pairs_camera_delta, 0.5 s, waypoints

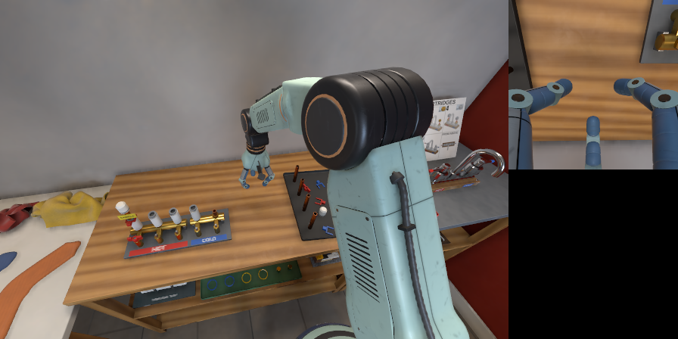R 3 40 726, -2 70 71, -95 -24 22, 56, tips 0 -36 147, 31 18 147, -31 18 146. Base. Head -11 45. Camera 1561, 0 -71 -71

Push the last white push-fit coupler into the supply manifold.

position x=+180 y=-50 z=+58 rotation rx=+2.0 ry=+1.0 rz=-1.1 grip=+1 index index_x=+0 index_y=+0 index_z=+0 middle middle_x=-1 middle_y=+0 middle_z=+0 | base forward=+0 left=+0 turn_left=+0.0
